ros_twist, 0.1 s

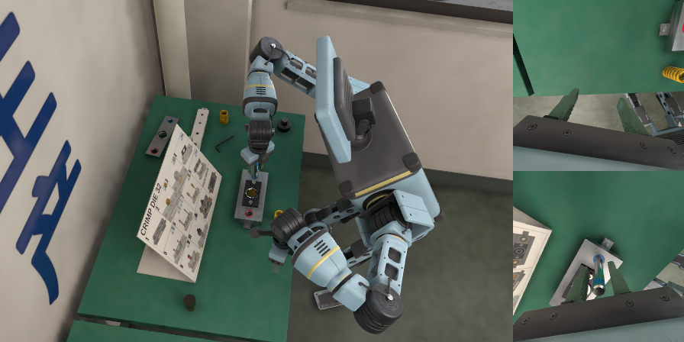R 426 -98 933, 1 -1 -100, -89 -46 0, 35. L 422 278 976, 0 1 -100, -55 -83 -1, 70. Base. Camera 679 842 2260, -16 -57 -81, -98 18 6

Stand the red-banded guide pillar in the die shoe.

right_twist: {linear: {x: 0.001, y: 0.001, z: 0.120}, angular: {x: 0.00, y: 0.00, z: 0.00}}
right_gripper: {position: 0.034}
left_twist: {linear: {x: 0.000, y: 0.000, z: 0.000}, angular: {x: 0.00, y: 0.00, z: 0.00}}
left_gripper: {position: 0.070}
cmd_vel: {linear: {x: 0.000, y: 0.000}, angular: {z: 0.00}}
